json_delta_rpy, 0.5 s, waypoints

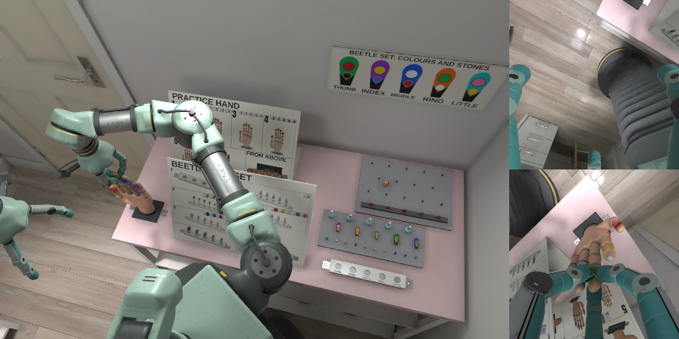R 562 -111 250, -1 -4 -100, 81 -59 1, 11, tips 0 -14 146, 10 6 146, -13 8 147. L 441 100 398, 0 0 -100, 0 -100 0, 142, tips 0 82 147, 71 -41 147, -71 -41 147. Base. Camera -131 -108 1149, 41 -28 -87, -68 -73 -8

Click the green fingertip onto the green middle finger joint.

{"right": {"position": {"x": -0.5, "y": -1.5, "z": -14.1}, "rotation": {"roll": 0.0, "pitch": 0.1, "yaw": 0.0}, "grip": 0.00, "thumb": {"thumb_x": -1.0, "thumb_y": 16.4, "thumb_z": -8.8}, "index": {"index_x": -18.4, "index_y": -7.7, "index_z": -11.5}, "middle": {"middle_x": 23.0, "middle_y": -15.0, "middle_z": -16.0}}, "left": {"position": {"x": -0.2, "y": -0.1, "z": 0.1}, "rotation": {"roll": 0.1, "pitch": 0.0, "yaw": 0.0}}, "base": {"forward": -0.1, "left": 0.0, "turn_left": 0.0}}
